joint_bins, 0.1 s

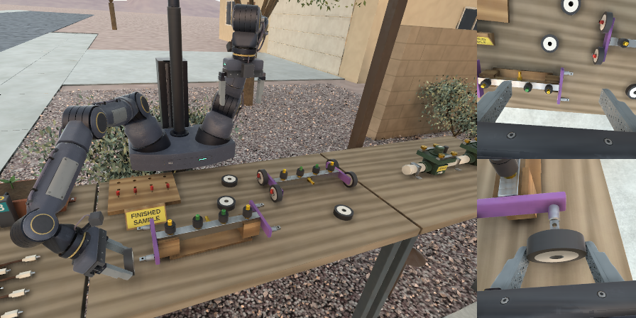R joints 18 72 -15 35 37 85 60, 639 -268 60, 1 71 -71, 100 -1 0, 69. L joints -28 19 1 76 -18 95 29, 430 113 408, 0 0 -100, 0 100 0, 110. Torso joints 593. Base. Camera 1186 -211 641, -81 35 -47, 37 93 6

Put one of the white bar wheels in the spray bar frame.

127 128 128 129 128 127 128 138 128 128 128 128 128 128 128 255 128 128 128 128
